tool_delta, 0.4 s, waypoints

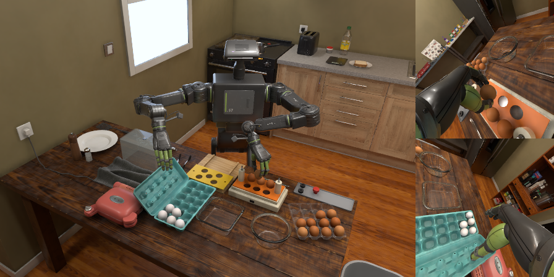R -179 855 1224, 1 100 0, 29 0 -96, 96, tips 15 -12 123, 21 106 124, 4 106 125, -13 107 122, -28 104 102. L 254 970 1289, 4 99 -11, -52 12 85, 35, tips 15 -21 124, 24 -71 125, 6 -70 126, -10 -43 56, -22 -41 51. Base. Camera 1910, 0 52 86, 100 -1 0

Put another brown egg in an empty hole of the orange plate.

R501501499 L499510555499500499485t501482496i499508498m500509498r500500500l500500500 B500500500
